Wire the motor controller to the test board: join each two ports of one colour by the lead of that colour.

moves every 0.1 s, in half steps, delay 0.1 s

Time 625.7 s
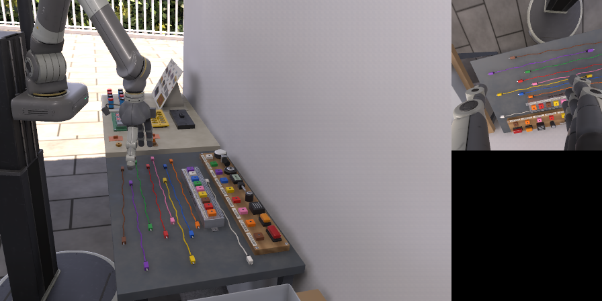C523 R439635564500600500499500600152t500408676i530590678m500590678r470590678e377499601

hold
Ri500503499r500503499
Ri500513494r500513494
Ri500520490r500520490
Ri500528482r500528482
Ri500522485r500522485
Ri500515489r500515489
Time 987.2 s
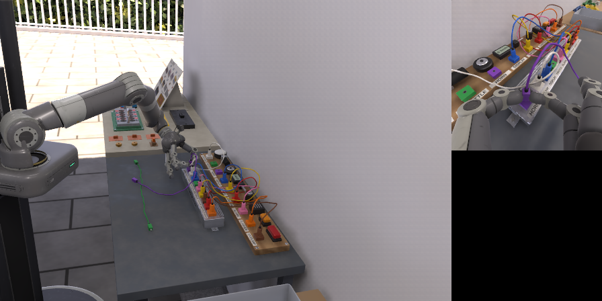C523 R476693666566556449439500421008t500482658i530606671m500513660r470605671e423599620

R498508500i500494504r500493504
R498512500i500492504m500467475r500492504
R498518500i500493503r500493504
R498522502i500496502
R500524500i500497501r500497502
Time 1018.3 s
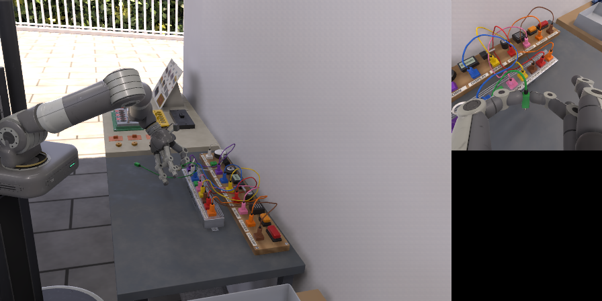C523 R473675619563570466453500412009t500481657i530596676m500514660r470594676e435579555

R539512530489552487500e495522633
R543520530489548489500e496542621
R547526529489540491500e496556605
R543534524493526495500e501560572
R534540517498512496500e506556542
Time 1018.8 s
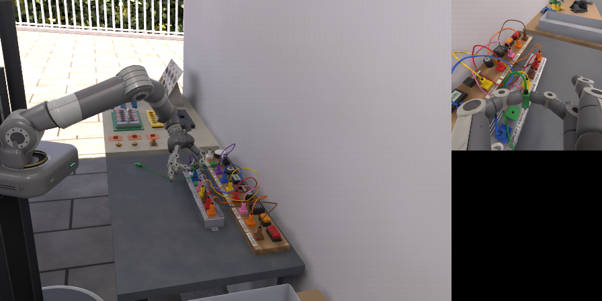C523 R484679626547558433418499442009t500481657i530596676m500514660r470594676e434587591

R523536506500504498500e508540517
R512530501e507526505
R504516500e506514497
Re504504496
R500500496
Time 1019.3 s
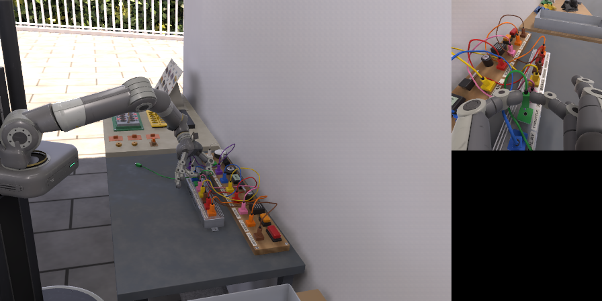C523 R490688629543556429415500448009t500481657i530596676m500514660r470594676e435597597

hold
hold
hold
hold
R498510502
R496518504t500504499i500499500m500494497
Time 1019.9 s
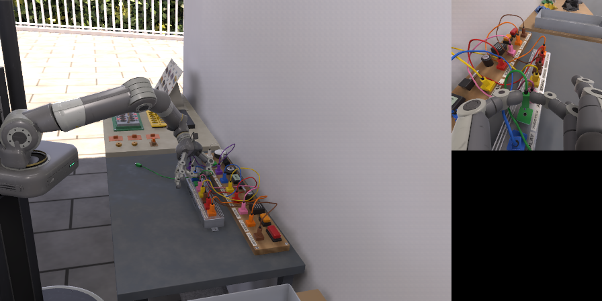C523 R490688628544556430415500447009t500481657i530596676m500514660r470594676e436597596

R497520506t500503499
R496518504i500501499m500495498r500502499
R496514502i500503499r500503499
R498508502i500504498r500505498
R497504506i500505498r500505498
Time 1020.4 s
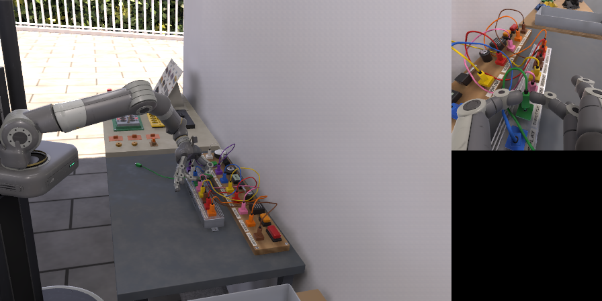C523 R489692629544556430415500447009t500481657i530596676m500514660r470595676e436600598

R493502511i500504498r500504498
R489502515i500504498m500495498r500504498
R489500515i500503498
R491502515i500503498r500503498
R491506513
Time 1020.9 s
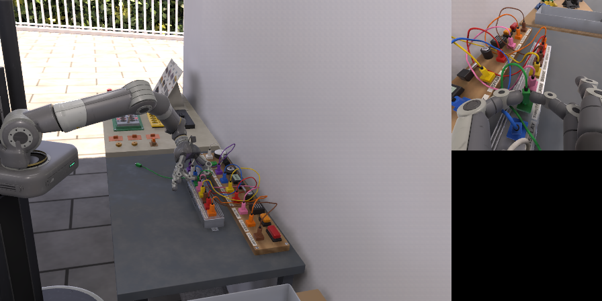C523 R487693632544556430415500447009t500481657i530602673m500514660r470602673e435600601

R496506504i500502499r500502499
R502502498
hold
hold
R502500498
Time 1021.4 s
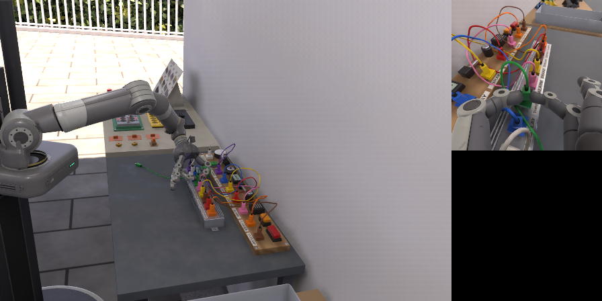C523 R486694634544556430415500447009t500481657i530604671m500514660r470604672e434601602

hold
hold
hold
Rt500505498i500502499m500492496r500502499
Rt500511494i500503498m500482489r500504498
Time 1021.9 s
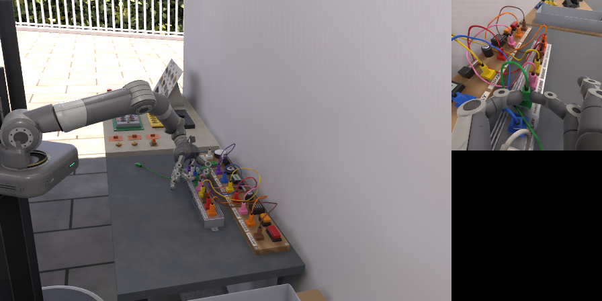C523 R487694634544556430415500447009t500481657i530604671m500514660r470604672e434601602

R498504500t500518489i500501500m500471479r500501499
R498506500t500522486i500496502m500466474r500496502
R498508502i500492504r500494503e502510500
R498512502r500492504e504514498
R496518502i500493503r500493504
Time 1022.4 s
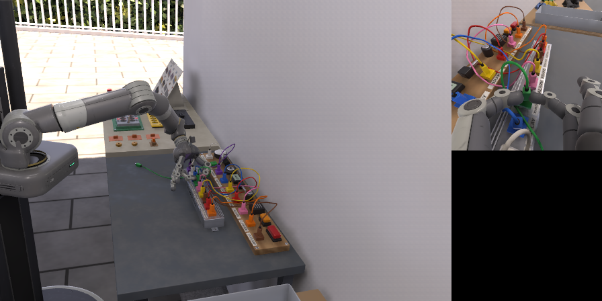C523 R487694633544556430415500447007t500483657i530603672m500513659r470603672e435602602

R498522502r500494503
R500524500
R500524500
Ri500498501
R500516498
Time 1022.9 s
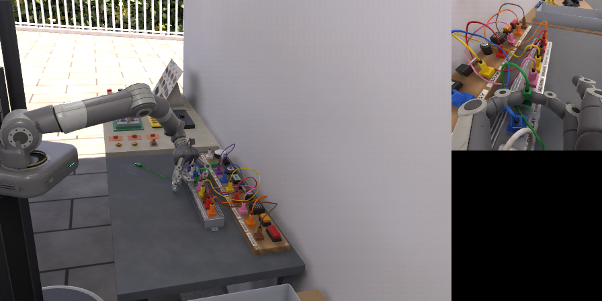C523 R486696634544556430415500447007t500483656i530596675m500514660r470596676e435604602

hold
hold
R500512498
R500506500
R500500502
R500496502
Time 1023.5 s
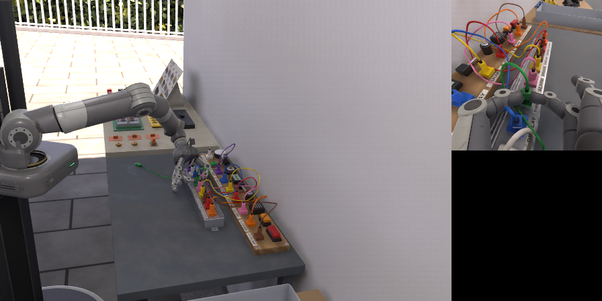C523 R486696634544556430415500447007t500483657i530595676m500514660r470596676e435603602

hold
hold
Rt500519488i500503499m500469477r500502499
Rt500509495i500513494m500483489r500513493
R500496502t500497500i500522487m500502498r500521487
Rt500492501i500521486m500509500r500525483
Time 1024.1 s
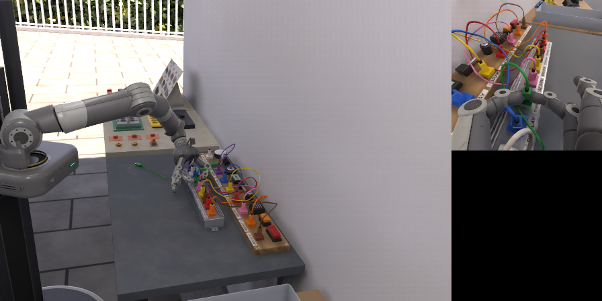C523 R486696634544556430415500447007t500483657i530602673m500514660r470602673e435603603

Rt500491501i500516489m500510500r500519487
Rt500492501i500511492m500509501
Rt500494501i500507495m500503501
R500502498
hold
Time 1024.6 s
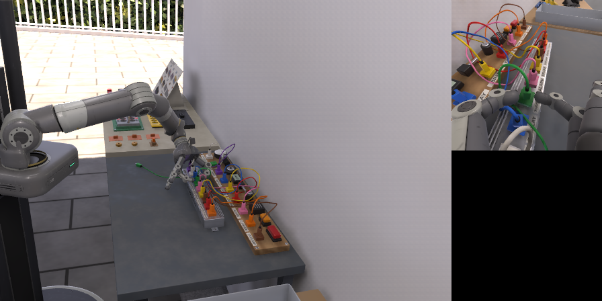C523 R486696634544556430415500447027t500473658i530624658m500524660r470624657e434603603

hold
R496494504t500500501m500499500
R491482513t500501500
R484464524e489480511
R477444534t500502499e483470516
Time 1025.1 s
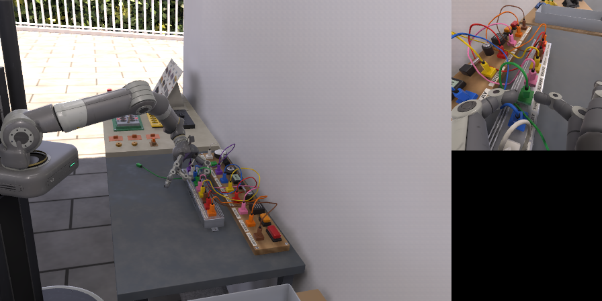C523 R485693636544556430415500447027t500472659i530625657m500523660r470624657e434602603

R472430539509498505500t500502499e486452499
R468420539521496514500t500503499e491432473
R460414538532494521500e499428446
R448414543539488528500e502432423
R433428553543482532500t500501500e506448419
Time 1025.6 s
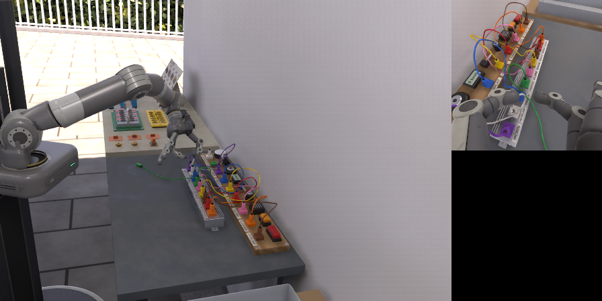C523 R475672647539573444418500443024t500475658i530625657m500523660r470624657e431587598

R419448558544480534500e511470425
R412470561542480538500e518498436
R410490563540480540500e525524445
R410508563536482539500e528544459
R412520561534482537500e531560471
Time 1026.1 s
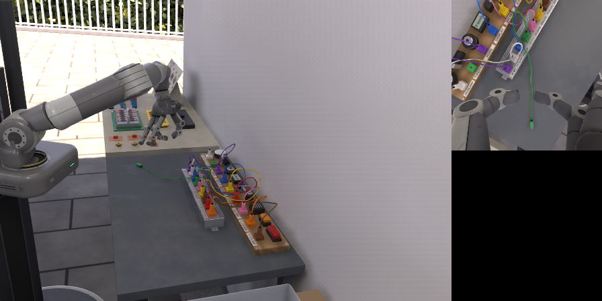C523 R452663665517597484430500428024t500475658i530625657m500523660r470624657e435581579

R412534561525480530500e525564493
R412546561514480517500e513554533
R414560561505480508500e505550552
R419574554502480502500e502552558
R432582545502484500500e500556556
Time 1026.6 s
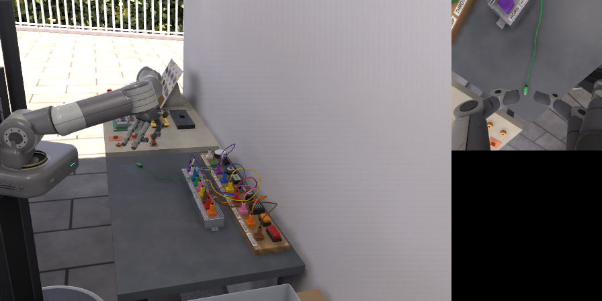C523 R427675682500600500445500416024t500475658i530625657m500523660r470624657e439595583

R447584535500490500500e499556546
R462578526
R477564514502498500500
R487548507
R492536503e502528504
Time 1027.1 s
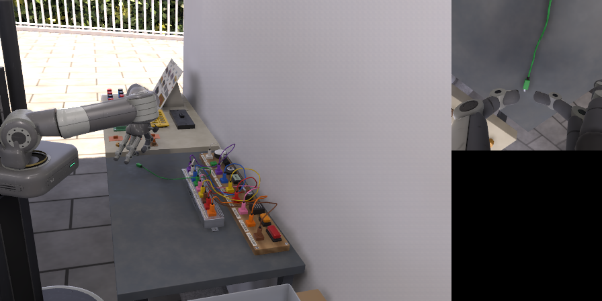C523 R416695690500600500451500413024t500475658i530625657m500523660r470624657e438608596

R498522500
hold
hold
hold
hold
R504510498500506500500
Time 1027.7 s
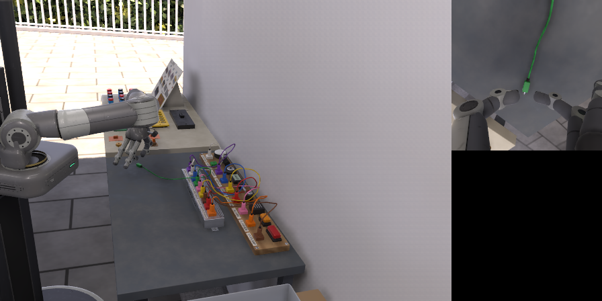C523 R415699690500600500451500413024t500475658i530625657m500523660r470624657e439612596

R505522493500514502500
R505530493500522502500
R506532495500524500500e502516500
R502532498500518500500
R500532498500508500500
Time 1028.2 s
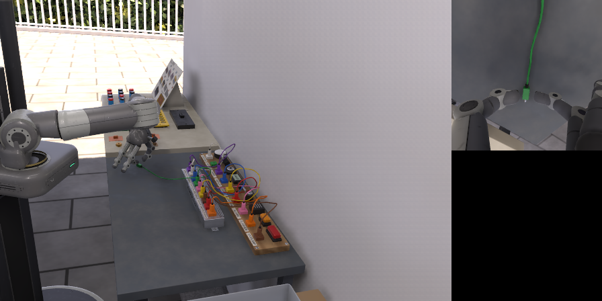C523 R416705689500600500439500421024t500475658i530625657m500523660r470624657e439614596

R500524498
R498518498
R500510498
R500504500
hold
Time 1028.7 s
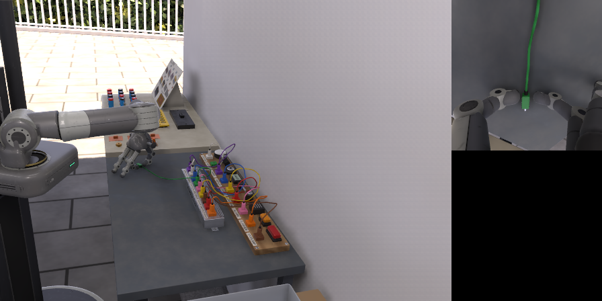C523 R416711689500600500436500423023t500476658i530625657m500522660r470624657e439617596

hold
Rt500504500m500495500
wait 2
Rt500503501m500496501
Rt500503501m500496501
Rm500496501
Rt500504500m500499500
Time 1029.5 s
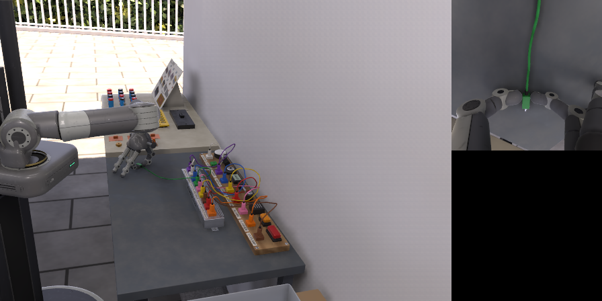C523 R416711689500600500436500423013t500480658i530625657m500516660r470624657e439617596

Rt500500499i500499501m500498499r500499501
Rt500502498i500496504m500495497r500495505
Rt500503498i500493506m500492496r500493506
Ri500492507m500493497r500493506
Ri500489508m500493497r500492506
Rt500504498i500490508r500492506
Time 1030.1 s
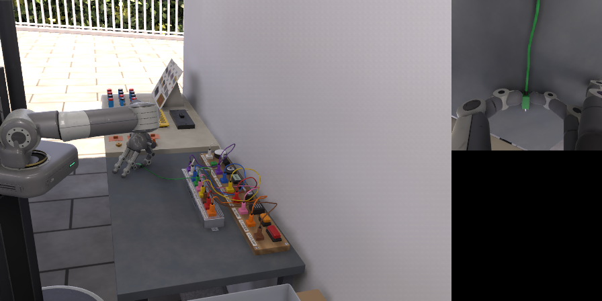C523 R416711689499600500436500423010t500481657i530620661m500514659r470620661e439617596

hold
R502500500i500492506r500492506
R502494500i500491507m500493497
R502488502t500504499i500491506r500492506
R502484502r500492505
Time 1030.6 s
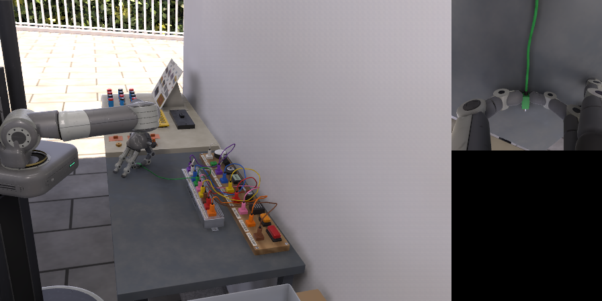C523 R416710689499600499436498423009t500481657i530615666m500514659r470614666e439616597

R502476500r500492505e501490494
R502466498e501482492
R500462500r500494504e500480496
R498468500
R498480500
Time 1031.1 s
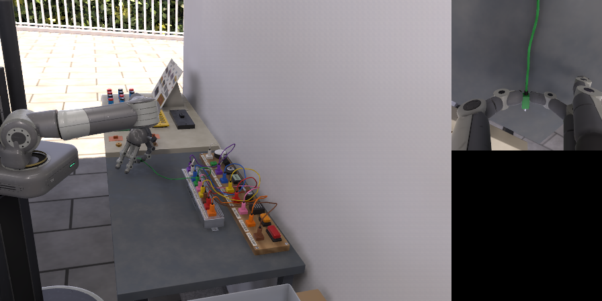C523 R416703689500600500436500423009t500481657i530602674m500514660r470604672e439612595

Rr500500499
hold
hold
R502482498r500496502
R506460495r500494503
